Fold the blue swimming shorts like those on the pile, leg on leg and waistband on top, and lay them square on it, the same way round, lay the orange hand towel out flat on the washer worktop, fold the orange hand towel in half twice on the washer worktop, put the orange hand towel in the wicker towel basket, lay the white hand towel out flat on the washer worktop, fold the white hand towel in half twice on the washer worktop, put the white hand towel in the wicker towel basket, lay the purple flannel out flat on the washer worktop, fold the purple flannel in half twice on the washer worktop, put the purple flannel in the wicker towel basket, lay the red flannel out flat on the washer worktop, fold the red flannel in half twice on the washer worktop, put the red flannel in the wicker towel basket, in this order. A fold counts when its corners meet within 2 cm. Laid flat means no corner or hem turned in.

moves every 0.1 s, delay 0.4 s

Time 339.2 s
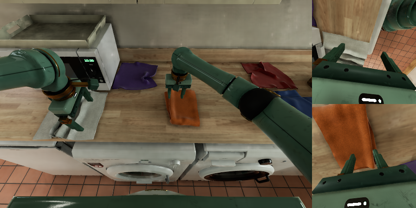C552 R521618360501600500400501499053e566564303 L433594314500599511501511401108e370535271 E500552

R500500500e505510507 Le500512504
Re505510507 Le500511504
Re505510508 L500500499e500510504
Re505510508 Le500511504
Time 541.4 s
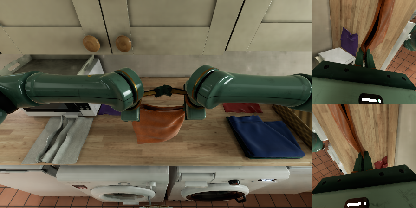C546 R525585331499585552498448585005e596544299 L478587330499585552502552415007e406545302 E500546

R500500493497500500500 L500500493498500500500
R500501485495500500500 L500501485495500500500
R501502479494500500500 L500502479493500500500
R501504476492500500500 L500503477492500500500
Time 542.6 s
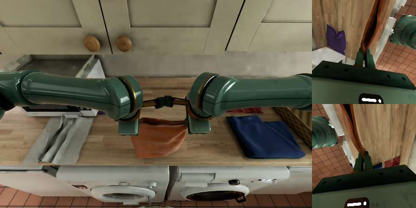C546 R525592316500594534498466594005e597543299 L478593315499594534502534406007e406544302 E500546

R500510522503500500500 L499510523503500500500
R500508524504500501500 L499508523504500500500
R500506523505500501500 L500506523505500500500
R500504523506500500500 L500504523506500500500
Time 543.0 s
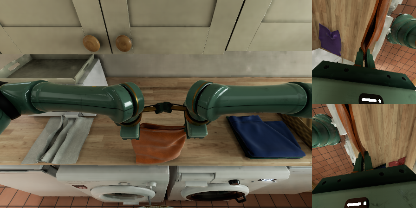C546 R525599319500595532498468595005e596549299 L478600318499595532502532405007e406550301 E500546

R500503523507500500500e498511498 L500503523507500500500
R500503523507500500500 L500503523507500500500
R500504523507500500500 L500503523507500500500
R500504522507500500500 L500504522507500500500
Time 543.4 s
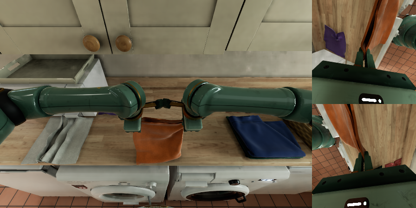C546 R525602329499593538498462593005e596553298 L478603328499593538502538408007e407554300 E500546

R500505522507500500500 L500504522507500500500
R500506521507500500500 L500505522507500499500
R500507521508500501500 L499507521507500499500
R500508521508500501500 L499508520507500500500
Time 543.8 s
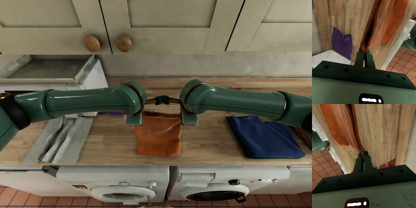C546 R525604339500589546498454589005e595557298 L477605338498588547502547412007e407558299 E500546

R500508518507500500500 L500508518507500500500
R500506515506499500500 L500507515506500500500
R500505510504499500500 L500505511504500500500
R500504507503500500500 L500503507503500500500
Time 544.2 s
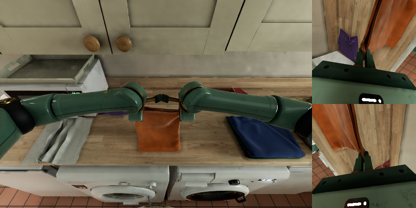C546 R524607348499584554498446584005e593561297 L477608347498584555502555416007e408561298 E500546

L500501503
R500500501
R500499500501500500500
hold
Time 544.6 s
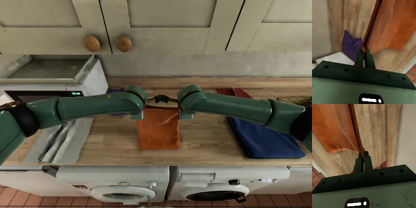C546 R524610353499581559498441581005e592563297 L477611353498580560502560420007e409563298 E500546

hold
L500500500
hold
hold
R500499499501500500500
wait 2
R500500500
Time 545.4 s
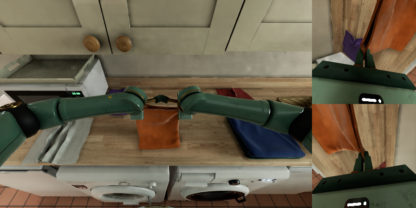C546 R524610354499580560498440580005e592563297 L477611353498580560502560420007e409563298 E500546

hold
R500499500 L500499499
Re500502501 Le499505499
Re501504502 Le499507500
Re501505503 L500499500e498506502
R500498500e501506503 L500498500501500500500e498506503
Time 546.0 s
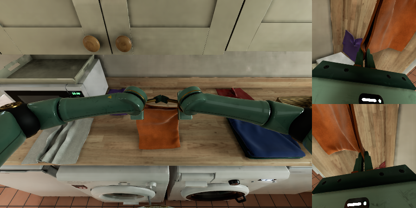C546 R524610354499580560498440580005e592563297 L477611353498580560502560420007e409563298 E500546

Re501508504 Le498508504
Re501509504 L500498500e499509505
Re501510505 Le499509505
R500498500e501510505 Le499509505
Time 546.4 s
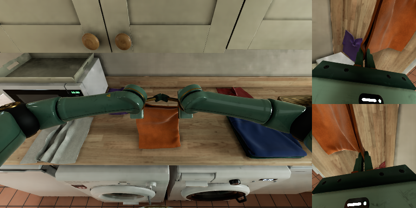C546 R524607354499580560498440580005e593562297 L477608353498580560502560420007e409563298 E500546

Re501510506 Le499510505
Re501509506 Le499510506
Re501510506 Le499510506
R500499500e500510506 Le499509506
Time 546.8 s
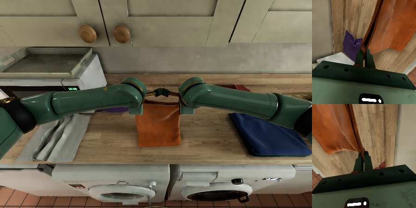C546 R524599352499580561498439580005e593558298 L477599352498580561502561421007e408559299 E500546

Re500509506 L500500499e500508506
Re500507505 Le500507505
R500500500e500506505 Le500506504
Re500505504 L500500500e500505504
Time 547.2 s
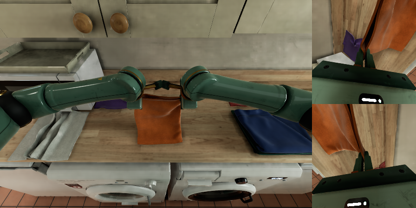C546 R524589351499580561498439580005e594553299 L477590350499580561502561420007e408554300 E500546

R500500500500500500500e500505503 Le500504503
Re500503502
L500500499
L500500499
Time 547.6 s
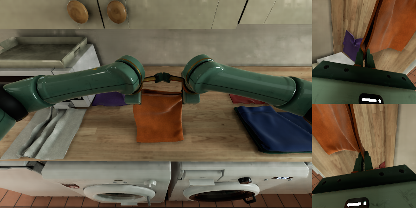C546 R524582349499580561498439580005e594549299 L477583348498580561502561420007e408550301 E500546

R500500499
hold
hold
hold
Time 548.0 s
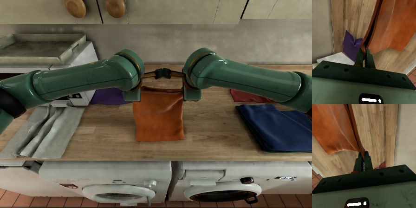C546 R524579349499580560498440580005e594547299 L477581348498580561502561420007e408548301 E500546

hold
R500494499500500500500 L500494499499501500500
R500488500499500500500 L500488499
R500482501498500500500 L500482500499500500500
R500479501 L500479501498500500500
R500478502498500500500 L500478502497500500500
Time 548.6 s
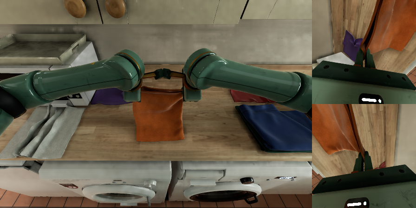C546 R524580349499580560498440580005e594546299 L477581348498580560502560420007e408547301 E500546

R500477503498501500500 L501477503497501500500
R500476504497501500500 L500476505497501500500
R500477506497500500500 L500477505497500500500
R500481506496500500500 L500481505497500500500
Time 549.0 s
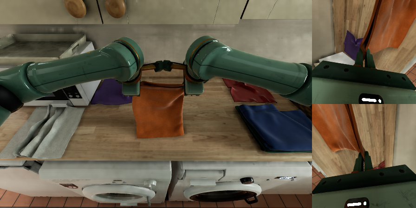C546 R524572349499581558498442581005e593541300 L477573348499581558502558419007e409541302 E500546

R500487503496500501500 L500487503496500500500
R500499494496500501500 L500500495495500500500
R500511485496500500500 L500512486496500500500
R500516481496500500500 L500516481497500500500
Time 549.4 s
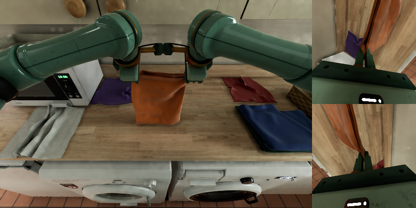C546 R525562351499584554498446584005e591534302 L477563350499584554501554416007e410534302 E500546

R500516481 L500515481
R500514481 L500514481
R500513481 L500513481e497507499
R500513481 L500513481
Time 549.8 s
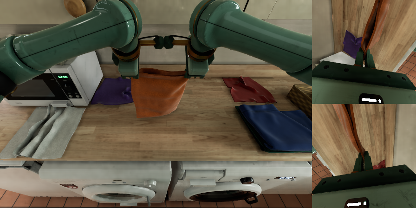C546 R525563349499587550499450587005e591533301 L477564348499587549501549413007e410534302 E500546

R500513481 L500513481
R500512481 L500512481
R500512481 L500512481
R500510483 L500511483
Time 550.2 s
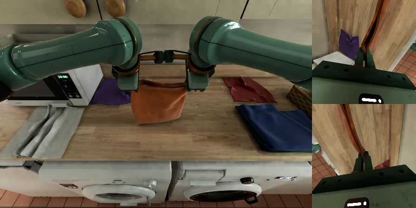C546 R525569340499587548499452587005e595535300 L477570339500587548501548413007e407536301 E500546

R500509486 L500508486
R500507489 L499506489
R500504492 L500504492
Re499503500 L500502496
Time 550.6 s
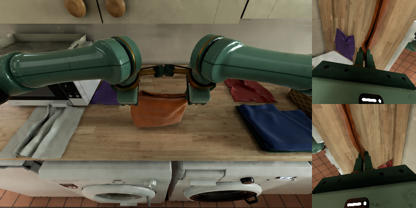C546 R525575332498587548499451587005e596537299 L478576331500587548501548413007e406537301 E500546

hold
R500500500
hold
hold
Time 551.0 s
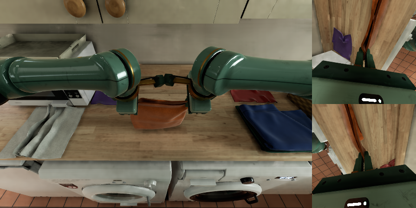C546 R525577328499588548499452588005e597537299 L478578327500588548501548412007e406538301 E500546

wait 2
R500500498 L500500498499500500500
R500500493499500499500 L500500494
R500500487497500499500 L500501488498500501500
R500501481496500500500 L500502483497500501500
R500503478496500500500 L500504481496500500500
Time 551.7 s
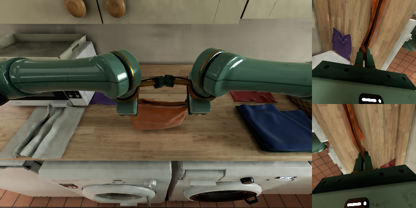C546 R525578328499588548499452588005e597538299 L478579327500588548501548412007e406538301 E500546

R500507479495500500500 L500508481495500500500e500503500
R500510481494500500500 L499512482495500500500
R500516483494500500500 L500516483495500500500
R500520485495500500500 L500520485494500500500
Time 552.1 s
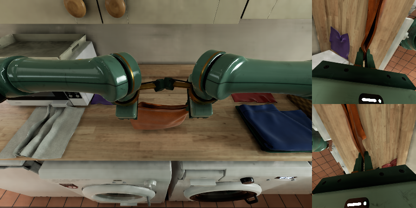C546 R525578322499589545499455589005e597536299 L478579322499589545501545411007e406536301 E500546

R500521487495500500500 L501521487494500500500
R500522488494500500500 L500521488495500500500
R500523490494500500500e500520498 L500522489495500500500
R500523491494500500500 L500523490494500500500
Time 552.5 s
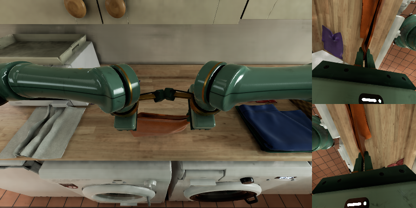C546 R525584315499592538498462592005e597538298 L478586315499592538501538408007e406540301 E500546

R500522492494500500500 L500522492494500500500
R500520495494500500500 L500520495494500500500e498519496
R500516502493500500500 L499516502493500500500e498517496
R500512510493500500500 L499511510492500500500
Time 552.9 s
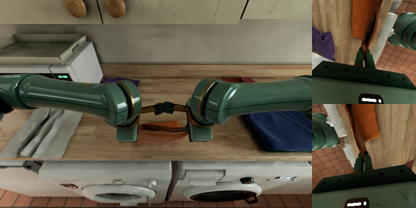C546 R525594310499595531498469595005e597546298 L478595310499595531501531405007e407546300 E500546

R500508517493500500500 L500508516493500500500
R500507521493500501500 L500507519493500499500
R500506521493500501500 L500506520493500500500
R500505520494500500500 L500505521494500500500
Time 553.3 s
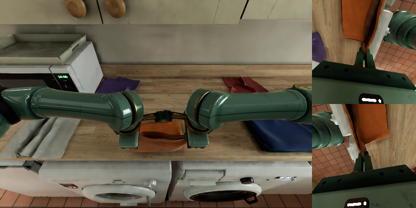C546 R525602310500598521499479598005e597551297 L478603309499598521501521402007e406553299 E500546

R500505520494500500500 L500505520495500500500
R500505520494500500500 L500505520495500500500
R500505520495500500500 L500505520494500500500
R500505519495500500500 L500505519494500499500
